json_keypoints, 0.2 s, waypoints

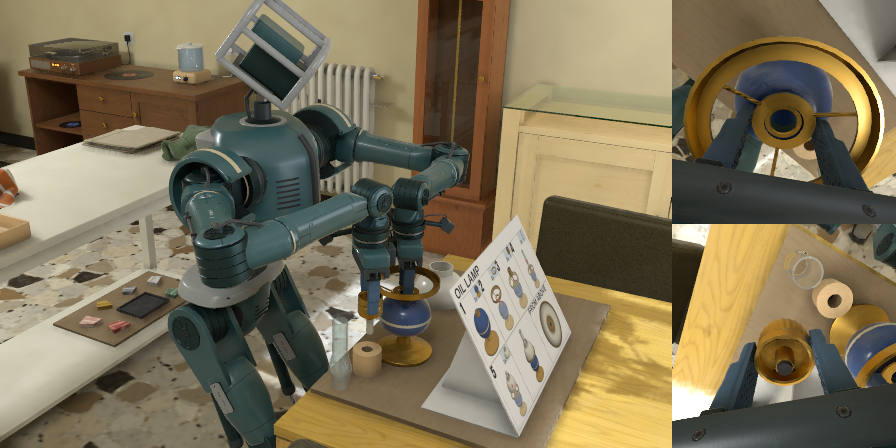R 384 -184 219, 0 0 -100, -63 77 0, 46. L 384 -9 170, 0 0 -100, 52 -85 0, 55. Base. Camera 939 -1313 894, -45 81 -38, 87 49 0
{"right": {"points": [384.7, -184.1, 339.3, 405.3, -209.2, 219.1, 363.5, -158.1, 219.4]}, "left": {"points": [383.8, -9.3, 289.6, 403.4, -41.1, 169.5, 364.3, 23.0, 169.7]}, "base": [0.0, 0.0, 0.000]}

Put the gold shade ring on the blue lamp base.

{"right": {"points": [384.6, -184.1, 339.6, 402.7, -206.0, 219.5, 366.0, -161.2, 219.8]}, "left": {"points": [383.2, -8.7, 283.6, 400.1, -36.2, 163.5, 366.1, 19.5, 163.7]}}
